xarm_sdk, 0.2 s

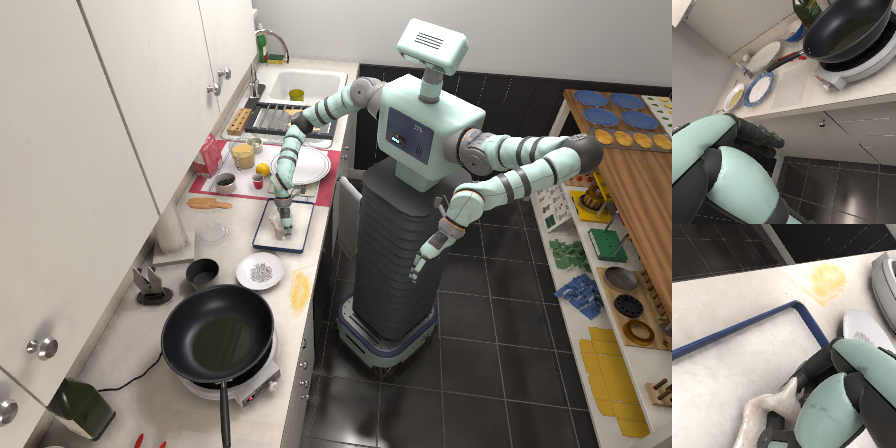R 410 -227 5, -9 -13 -99, 58 80 -16, 0, tips 14 25 91, 17 36 88, 6 37 56. L 396 361 332, 0 0 -100, -100 0 0, 81, tips 13 10 103, 18 -89 104, 3 -89 105. Base. Camera 1045 720 1198, -48 -51 -71, -75 67 2
right.set_servo_cartesian([409.9, -227.0, 4.6, -170.8, 0.4, 143.9])
right.set_gripper_position(0)
right.move_thumb(14.0, 25.0, 91.1)
right.move_index(17.3, 36.2, 88.4)
right.move_middle(5.6, 36.8, 56.2)
left.set_servo_cartesian([396.0, 361.4, 332.5, 179.9, 0.1, -89.9])
left.set_gripper_position(850)
left.move_thumb(12.8, 10.3, 103.3)
left.move_index(17.8, -89.0, 104.3)
left.move_middle(3.4, -89.5, 105.3)
base.move(0.0, 0.0, 0.0)

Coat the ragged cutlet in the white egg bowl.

right.set_servo_cartesian([410.3, -226.6, 3.2, -170.9, 0.4, 143.9])
right.move_thumb(16.0, 35.2, 85.4)
right.move_index(19.3, 28.7, 82.7)
right.move_middle(5.5, 36.6, 55.0)
left.set_servo_cartesian([396.5, 361.4, 332.3, 179.9, 0.1, -89.9])
base.move(-0.1, -0.1, 0.0)
